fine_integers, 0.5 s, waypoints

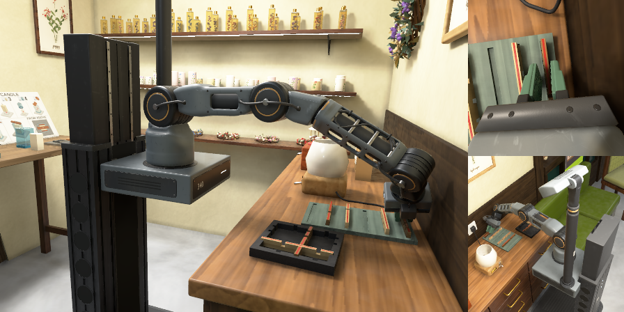R 698 47 859, 8 67 -74, 99 1 12, 18. Base. Camera 558 -862 1156, -32 93 -20, 94 34 3
69795,4731,85921,-17710,-18804,-8145,1764,0,0,0

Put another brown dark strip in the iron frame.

69794,4737,85689,-17601,-18771,-8131,0,0,-1,0
